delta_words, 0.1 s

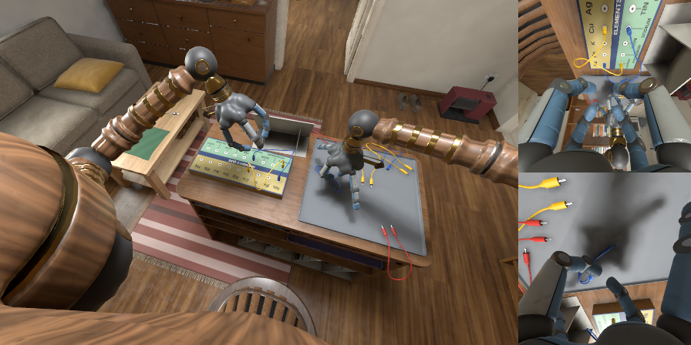R 302 732 467, 0 100 0, -95 0 -30, 18, tips 0 -20 163, 146 0 157, 0 18 163, -146 0 157. L -13 560 504, 49 86 -16, -37 37 86, 51, tips 0 35 179, 35 0 179, 0 -35 179, -35 0 179. Base. Camera 811, 0 83 55, 100 0 0

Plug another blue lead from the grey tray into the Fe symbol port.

R right 0 tipaway 0 close 5t500502499i499500501m500498499r501500501 L right 0 tipaway 0 open 1t500501500i501500500m500500500r500500500 B500500500
